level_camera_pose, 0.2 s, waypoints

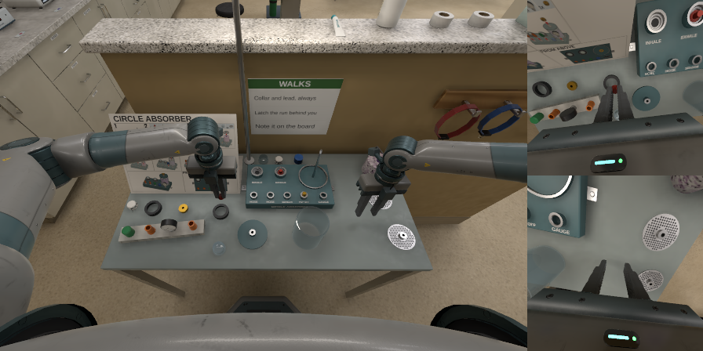R 344 683 327, 0 99 -14, 100 1 6, 42. L -141 631 366, -1 100 -1, 100 1 0, 11. Base. Head 0 55. Camera 750, 0 82 57, 100 0 0
R586671332500599486600501506042 L465658342499600499600501500011 B500500500 E500500

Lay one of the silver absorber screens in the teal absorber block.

R603674324500597478600500502043 L477659354500600499600500500010
